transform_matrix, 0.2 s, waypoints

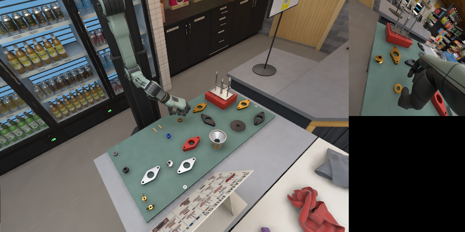R 421 216 911, 0 1 -100, 23 97 1, 22, tips 22 28 128, 22 85 131, 8 53 89, -14 49 80. Base. Camera 1157 55 1685, -68 12 -72, 27 96 -10
matrix: -0.972 0.233 0.004 0.421 0.233 0.972 0.011 0.216 -0.001 0.012 -1.000 0.911; gripper: 0.022; thumb: 0.022 0.028 0.128; index: 0.022 0.085 0.131; middle: 0.008 0.053 0.089; ring: -0.014 0.049 0.080
base: 0.000 0.000 0.000

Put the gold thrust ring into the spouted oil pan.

matrix: -0.973 0.233 0.005 0.421 0.233 0.972 0.012 0.216 -0.002 0.013 -1.000 0.909
